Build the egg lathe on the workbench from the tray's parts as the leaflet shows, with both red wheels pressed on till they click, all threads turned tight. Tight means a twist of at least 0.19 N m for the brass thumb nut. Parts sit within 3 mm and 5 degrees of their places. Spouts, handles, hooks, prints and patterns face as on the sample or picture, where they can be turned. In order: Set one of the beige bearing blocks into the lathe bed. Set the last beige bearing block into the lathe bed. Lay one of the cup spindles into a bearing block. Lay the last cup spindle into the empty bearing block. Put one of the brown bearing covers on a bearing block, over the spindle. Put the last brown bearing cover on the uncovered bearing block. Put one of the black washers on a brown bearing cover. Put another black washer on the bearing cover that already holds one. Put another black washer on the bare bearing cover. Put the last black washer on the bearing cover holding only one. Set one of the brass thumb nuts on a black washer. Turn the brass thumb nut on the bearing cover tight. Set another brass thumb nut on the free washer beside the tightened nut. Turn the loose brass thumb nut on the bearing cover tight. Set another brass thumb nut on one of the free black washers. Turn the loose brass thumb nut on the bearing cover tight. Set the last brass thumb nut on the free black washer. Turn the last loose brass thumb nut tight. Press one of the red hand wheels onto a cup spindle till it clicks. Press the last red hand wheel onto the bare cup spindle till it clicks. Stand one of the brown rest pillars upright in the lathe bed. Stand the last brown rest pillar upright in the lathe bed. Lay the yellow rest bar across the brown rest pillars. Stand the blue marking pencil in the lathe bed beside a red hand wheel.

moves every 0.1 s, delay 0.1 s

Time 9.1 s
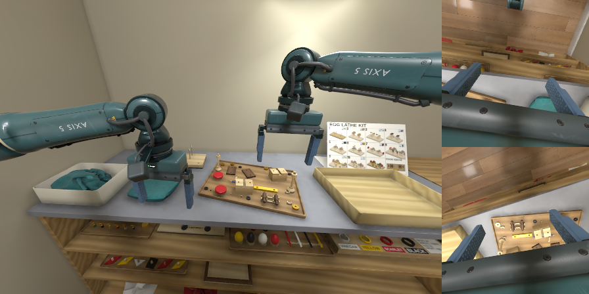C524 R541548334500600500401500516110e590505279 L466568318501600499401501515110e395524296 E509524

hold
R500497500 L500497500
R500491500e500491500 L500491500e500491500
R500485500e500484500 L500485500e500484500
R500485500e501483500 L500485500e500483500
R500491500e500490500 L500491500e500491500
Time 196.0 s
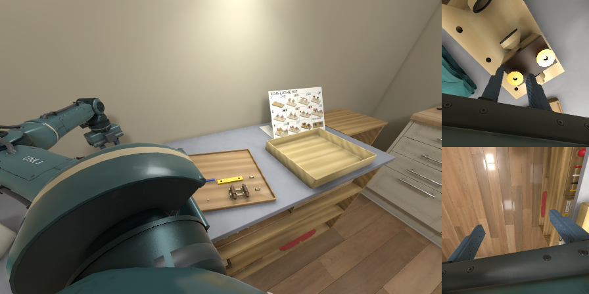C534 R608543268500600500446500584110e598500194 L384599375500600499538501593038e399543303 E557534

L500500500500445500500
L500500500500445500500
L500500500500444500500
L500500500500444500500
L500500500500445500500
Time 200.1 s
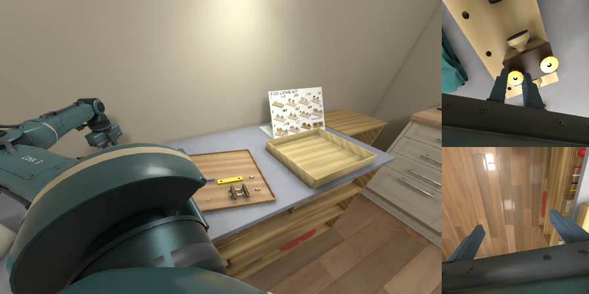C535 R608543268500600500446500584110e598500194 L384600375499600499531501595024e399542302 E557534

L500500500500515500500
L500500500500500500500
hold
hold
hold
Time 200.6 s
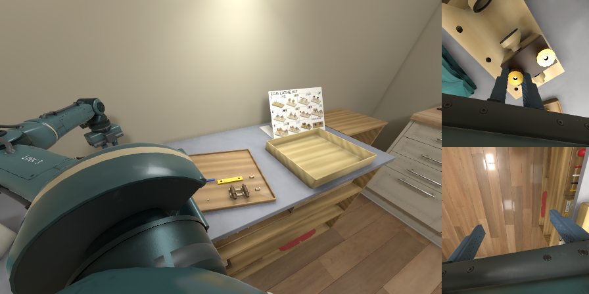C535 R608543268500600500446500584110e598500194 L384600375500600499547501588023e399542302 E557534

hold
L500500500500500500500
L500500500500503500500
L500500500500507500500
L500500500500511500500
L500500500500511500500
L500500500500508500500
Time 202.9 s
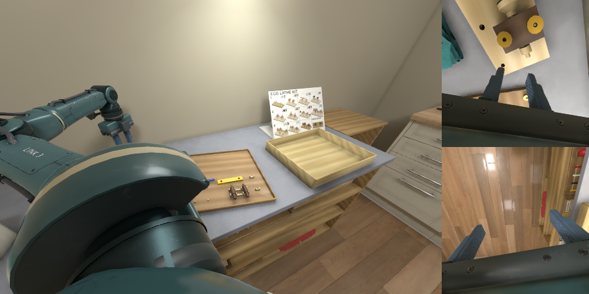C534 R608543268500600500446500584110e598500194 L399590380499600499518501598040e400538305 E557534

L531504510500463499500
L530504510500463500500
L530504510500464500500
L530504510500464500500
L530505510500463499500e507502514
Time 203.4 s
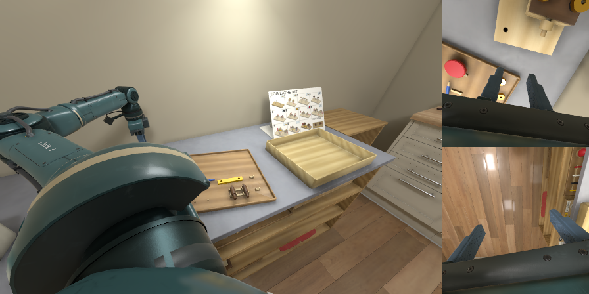C535 R608543268500600500446500584110e598500194 L415592386499600499453500588040e403538311 E557534

L530505510500463499500e507505513
L529506509500464500500
L530506510500464500500
L530507510500463500500
L530507510500463500500
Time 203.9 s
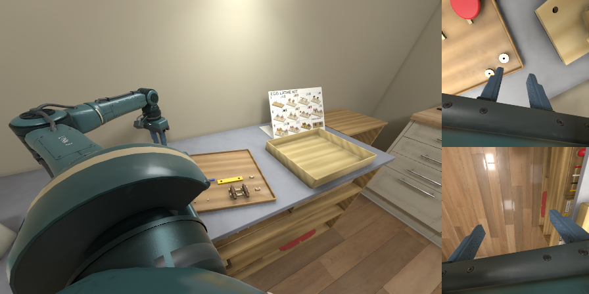C535 R608543268500600500446500584110e598500194 L430596391499600499408500540040e407539319 E557534

L530508510500464500500
L532511511500466500500
L531519510500475500500
L528526509501486499500
L516527506501494499500
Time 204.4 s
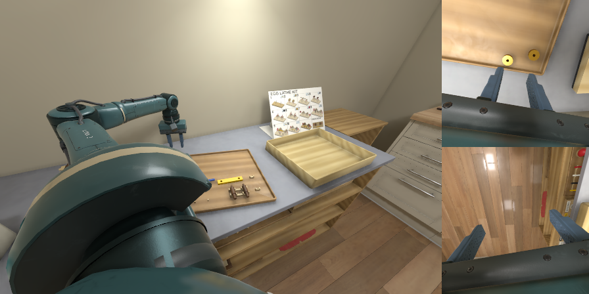C535 R608543268500600500446500584110e598500194 L447603396499600499401498486040e414539329 E557534

L506523502500498500500
L500514500
hold
hold
hold
L500506500
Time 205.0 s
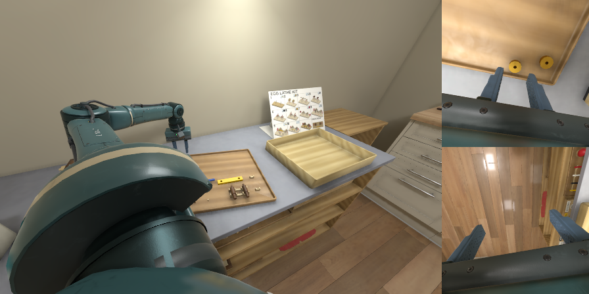C535 R608543268500600500446500584110e598500194 L449611397499600499402499483040e417540333 E557534

L500513500
L500517500
L500518500
L500517500
L500514500e501505502
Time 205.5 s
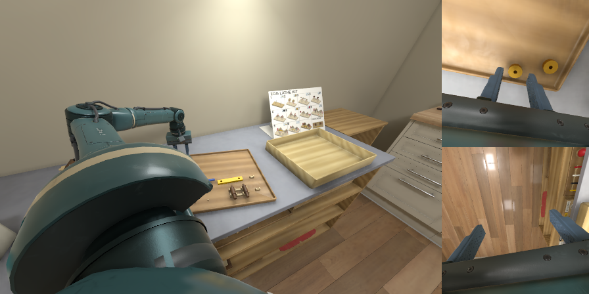C535 R608543268500600500446500584110e598500194 L449617397499600499402499483040e418540334 E557534

L500509500
L500505501
L500502500
hold
L500500500501500499460
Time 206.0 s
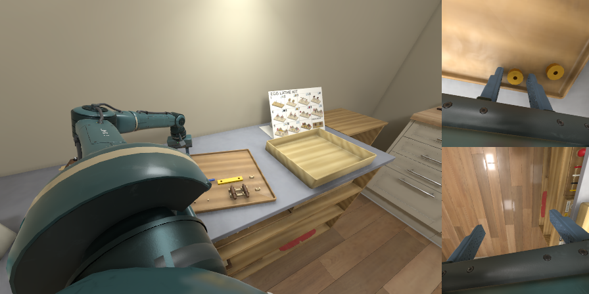C535 R608544268500600500446500584110e598500194 L449622397499600499402499483040e419542335 E557534

hold
L500500500500500500500
hold
hold
hold
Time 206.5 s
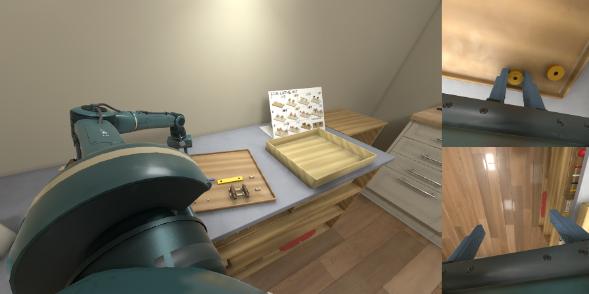C535 R608544268500600500446500584110e598500194 L449622397500600499402499483024e419542334 E557534

L500499500
L500496500
L500491500
L500485500
L500480500
L500480500
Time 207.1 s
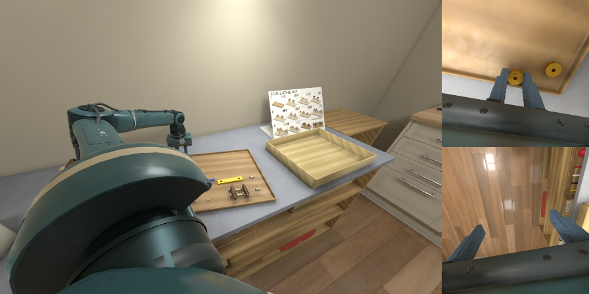C535 R608543268500600500446500584110e598500194 L449618397499600499402499483024e418541333 E557534

L500483500
L500490500
hold
hold
hold
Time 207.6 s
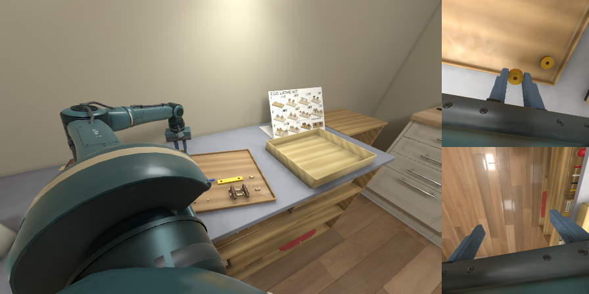C535 R608544268500600500446500584110e598500194 L449611397499600499402499483024e417541332 E557534

L503490485
L505480471
L506475464
L506478467
L504487479
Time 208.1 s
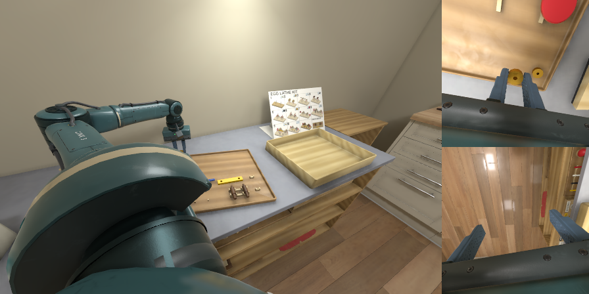C534 R608543268500600500446500584110e598500195 L452603386499600500402499483024e411539326 E557534

hold
hold
hold
hold
B499500501
B497501504
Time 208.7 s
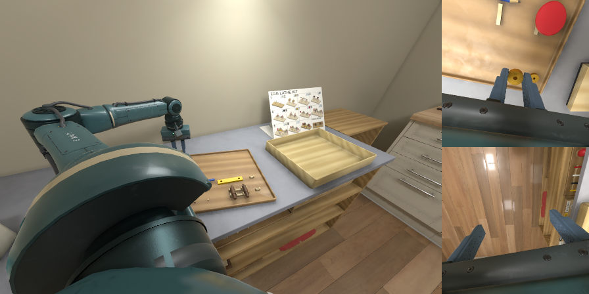C535 R608544268500600500446500584110e598500194 L452601382499600499402499483024e409538323 E557534

B496502507
B494503510
B493503512
B491503514
B491503515
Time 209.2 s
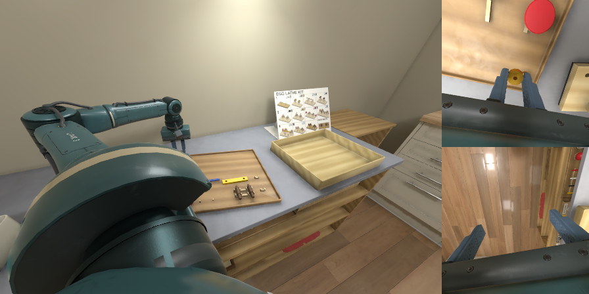C535 R608544268500600500446500584110e598500194 L452601382499600499402499483024e409538323 E557534

B491503515
B491504515
B491504514
B492503513
B493502511
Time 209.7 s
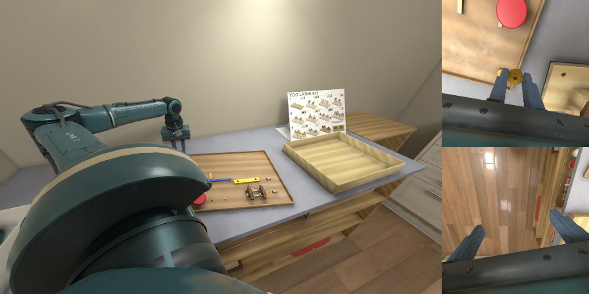C535 R608543268500600500446500584110e598500194 L452601382499600499402499483024e409538323 E557534

B494502509
B496502506
B498501504
hold
hold
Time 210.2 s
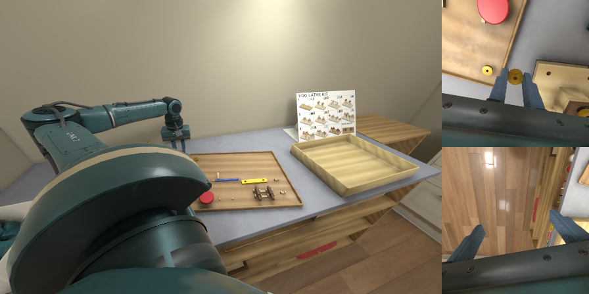C535 R608543268500600500446500584110e598500194 L452602382499600499402499483024e409538322 E557534

hold
B499500501
B498501503
B498501503
B498501503
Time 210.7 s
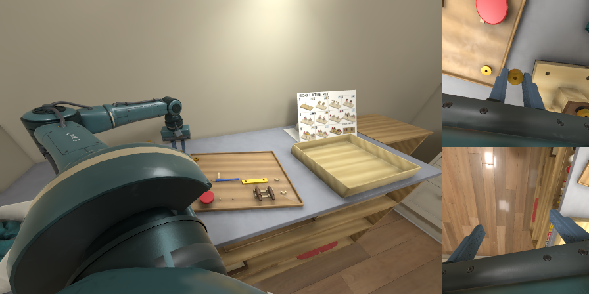C535 R608544268500600500446500584110e598500194 L452601382499600499402499483024e409538323 E557534

B498501504
B497501505
B497501505
B496501505
B496501505
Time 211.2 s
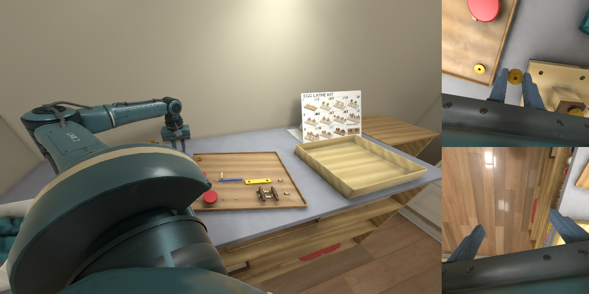C535 R608543268500600500446500584110e598500194 L452601382499600499402499483024e409538323 E557534

B496502506
B496502507
B496502507
B496501507
B496501507
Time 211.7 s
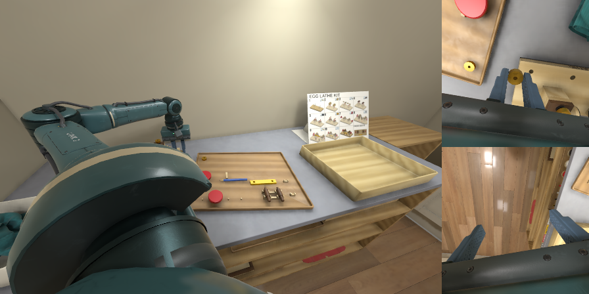C535 R608543268500600500446500584110e598500194 L452602382499600499402499483024e409538322 E557534

B495502508
B495502508
B495502508
B495502508
B495502508
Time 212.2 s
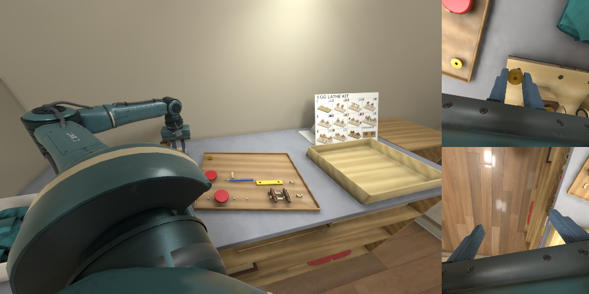C535 R608543268500600500446500584110e598500194 L452602382499600499402499483024e409538323 E557534

B495502508
B495502508
B495502509
B495502509
B495502508
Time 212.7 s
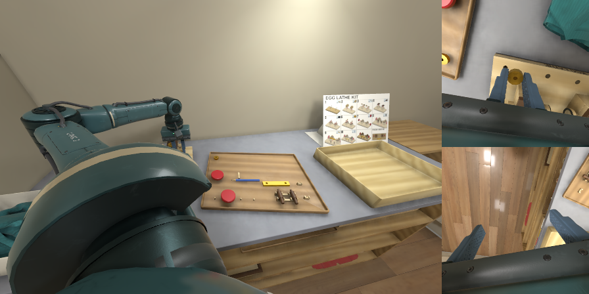C535 R608544268500600500446500584110e598500194 L452601382499600499402499483024e409538323 E557534

B495502508
B495502508
B495502508
B495502507
B495502507
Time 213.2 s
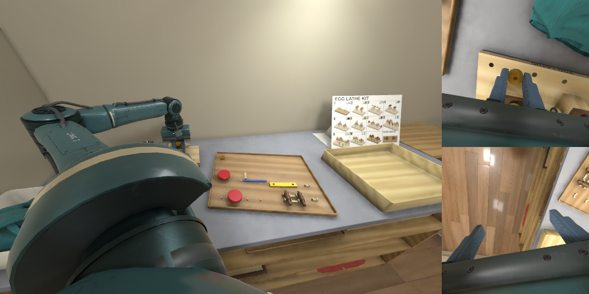C535 R608543268500600500446500584110e598500194 L452601382499600499402499483024e409538323 E557534

B496501507
B496501507
B496501506
B496502506
B497502505
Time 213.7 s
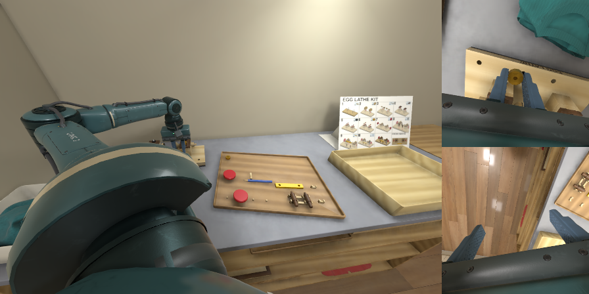C535 R608544268500600500446500584110e598500194 L452601382499600499402499483024e409538323 E557534

B497501505
B497501504
B498501504
B498501503
B498501503
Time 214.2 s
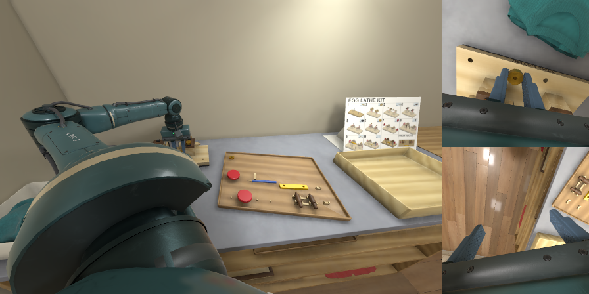C534 R608543268500600500446500584110e598500195 L452601383499600499402499483024e409538323 E557534

B499500502
B499500502
hold
hold
B497501505
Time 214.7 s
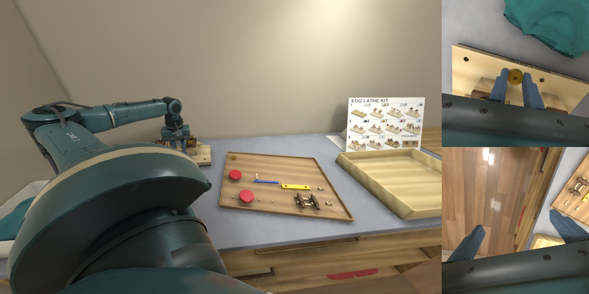C535 R608544268500600500446500584110e598500194 L452601382499600499402499483024e409538323 E557534

B489504518
B480508533
B476509538
B481507529
B491503513
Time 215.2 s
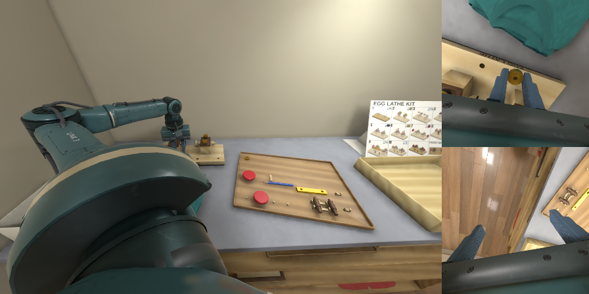C535 R608543268500600500446500584110e599500194 L452602382499600499402499483024e410538322 E557534

hold
hold
hold
hold
hold
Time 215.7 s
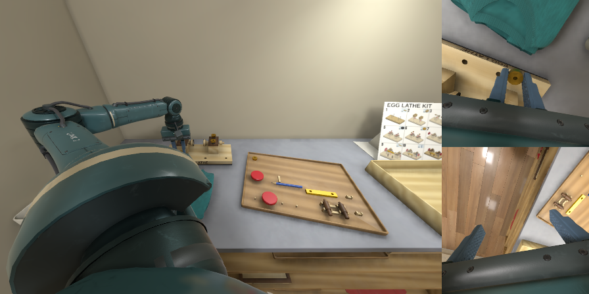C535 R608544267500600500446500584110e598500194 L452601382499600499401499483024e409538323 E557534

hold
L500489500500498500500
L500480501500494500500
L500478504500485500500
L499483507500476500500
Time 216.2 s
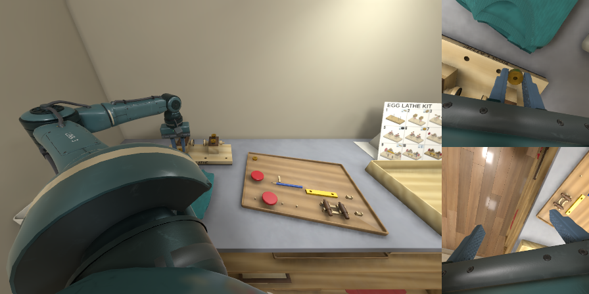C535 R608543268500600500446500584110e598500194 L452597383499600500402499479024e409538322 E557534

L499489511500470500500
L499494515500467500500
L499497516500467500500
L499499517500467500500e509504512
L498500517500466500500e508505510
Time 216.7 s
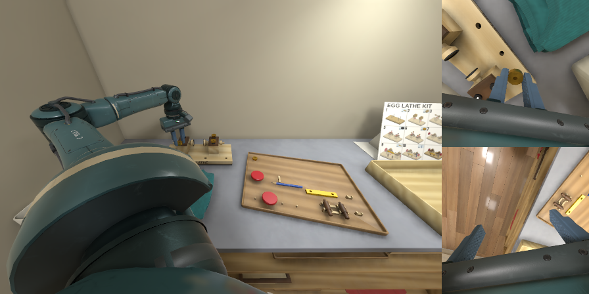C535 R608544268500600500446500584110e598500194 L452592389499600499427499432024e412537326 E557534

L498501517500466500500
L498502517500466500500
L499502517500466500500
L499503517500466500500
L498503517501466500500
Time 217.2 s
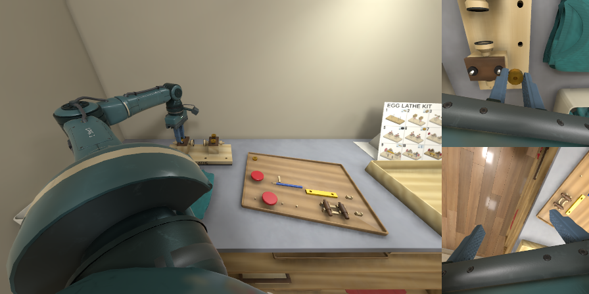C535 R608544268500600500446500584110e598500194 L451592398499600499481498402024e417539332 E557534

L498502516501466500500
L498502516500466500500
L499503517500466501500
L499503518500467501500
L498503519500471500500
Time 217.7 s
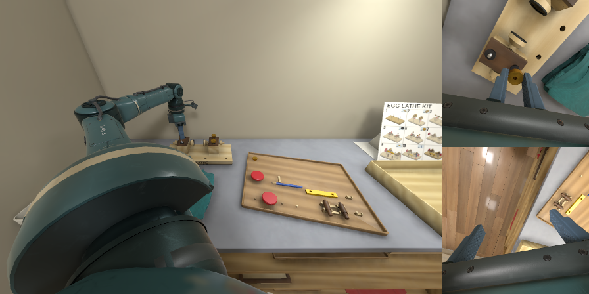C535 R608544268500600500446500584110e598500194 L450594407499600499542499409024e423540338 E557534

L498503521500476500500
L498504522501486500500
L498504521
L499502513
hold
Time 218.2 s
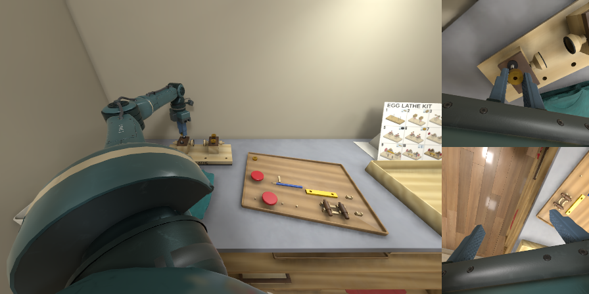C535 R608544268500600500446500584110e598500194 L449596418500600499571499430024e433542345 E557534

hold
hold
hold
L500502500
L499504500
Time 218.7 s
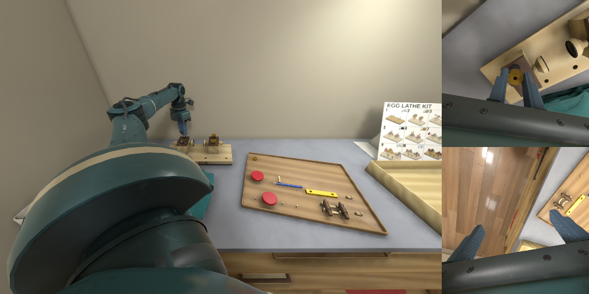C535 R608544268500600500446500584110e598500194 L449596419499600499571500429024e435543346 E557534

L500505500
L500504500
L500504500
L500504500
L500504500
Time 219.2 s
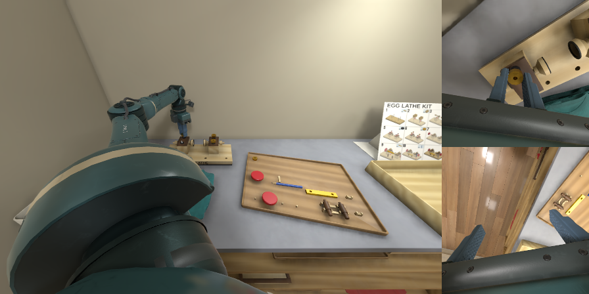C535 R608544268500600500446500584110e598500194 L449599419499600499571500429024e435543346 E557534

L500503500
L500500500
hold
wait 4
L500500500500503500500
L500500500500517500500
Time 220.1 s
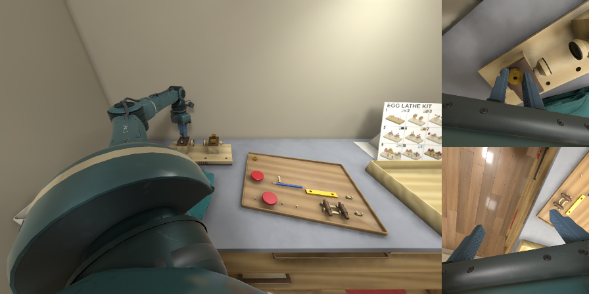C535 R608544268500600500446500584110e598500194 L449599419500600499571500429024e435543346 E557534

L500500500500534500500
L500500500500545500500
L500500500500551500500
L500500500500554500500
L500500500500554500500
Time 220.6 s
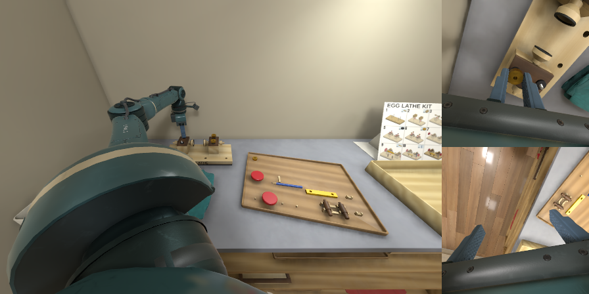C535 R608544268500600500446500584110e598500194 L449599419500600499517499401024e435543346 E557534

L500500500500554500500
L500500500500554500500
L500500500500553500500
L500500500500554500500
L500500500500554500500
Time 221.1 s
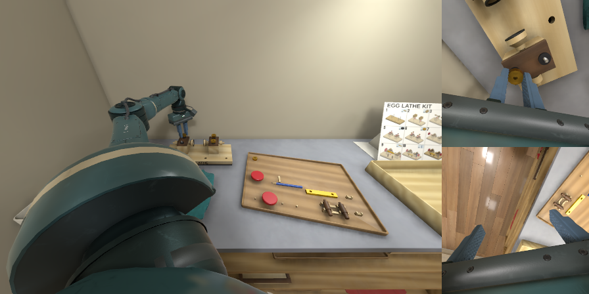C535 R608544268500600500446500584110e598500194 L449599419500600499427499432024e435543346 E557534

L500500500500554500500
L500500500500554500500
L500500500500554500500
L500500500500554500500
L499500500500554500500
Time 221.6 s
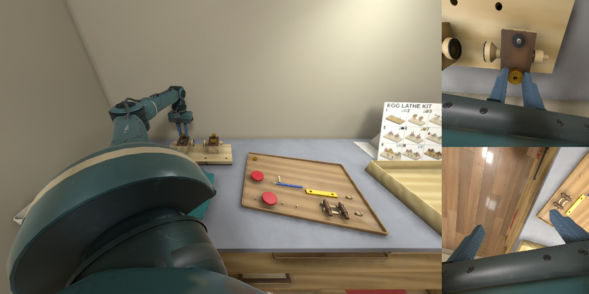C535 R608544268500600500446500584110e598500194 L449599419499600499403500523024e435543346 E557534

L499500500500554500500
L499500500500554501500
L500500500500554501500
L500500500500554500500
L500500500500554500500
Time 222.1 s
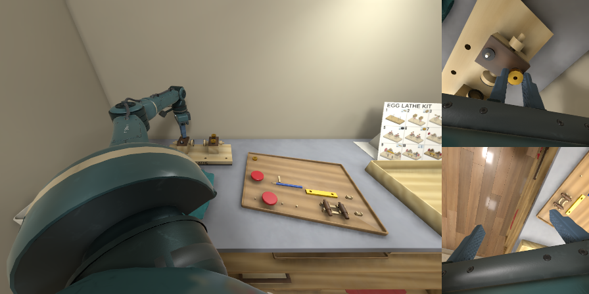C535 R608544268500600500446500584110e598500194 L449599419498600499466501594023e435543346 E557534

L500500500500554500500
L500500500500554500500
L500500500500555500500
L500500500500554500500
L500500500500554500500
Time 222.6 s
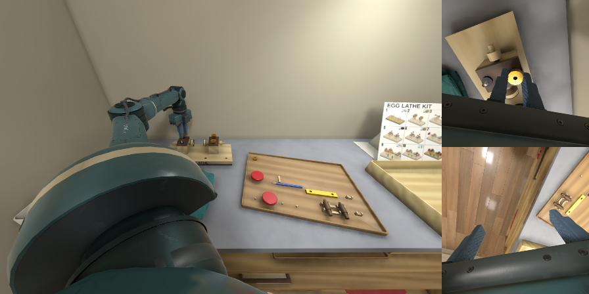C535 R608544268500600500446500584110e598500194 L449599419499600500560501580023e435543346 E557534

L500500500500554500500
L500500500500550500500
L500500500500531500500
L500500500500512500500
hold
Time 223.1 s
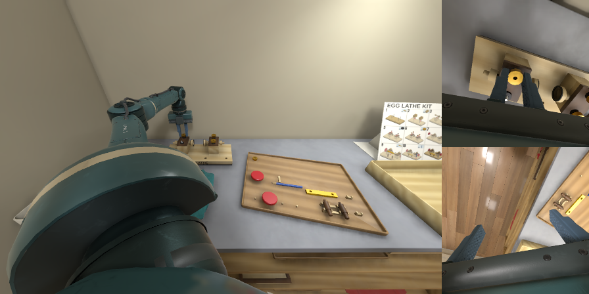C535 R608544268500600500446500584110e598500194 L449599419499600500600501507023e435543346 E557534

hold
L500500500499483500515
L500500500499464500500
L500501500499452500500
L500500499500447500500
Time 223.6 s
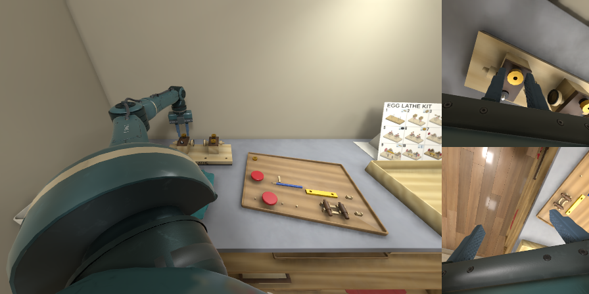C535 R608544268500600500446500584110e598500194 L449599419499600499596501529037e435543346 E557534

L500500500500445500500
L500500500500445500500
L501500500500445500500
L500500500500445501500
L499500500500445501500
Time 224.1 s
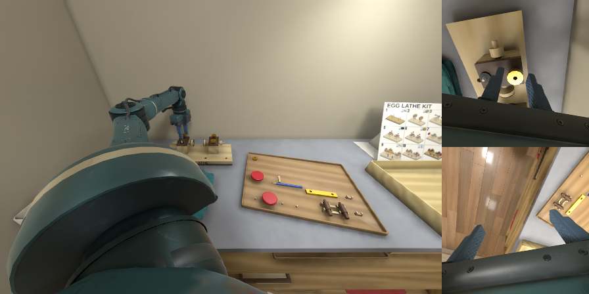C535 R608544268500600500446500584110e598500194 L449599419499600499527501596038e435543346 E557534

L500500500500444500500
L500500500501444500500
L500500500500445500500
L500500500500445500500
L500500500500445500500
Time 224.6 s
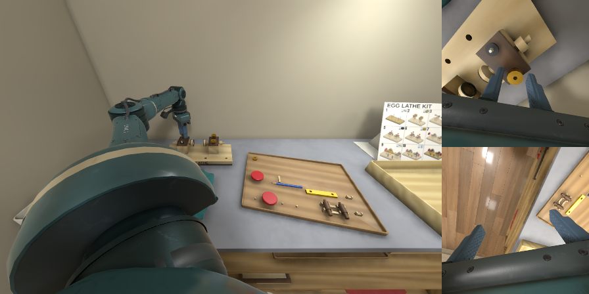C534 R608544268500600500446500584110e598500194 L449599419499600499433500574038e435543346 E557534

L500500500500445500500
L500500500500444500500
L500500500500444500500
L500500500501445500500
L500500500501445500500
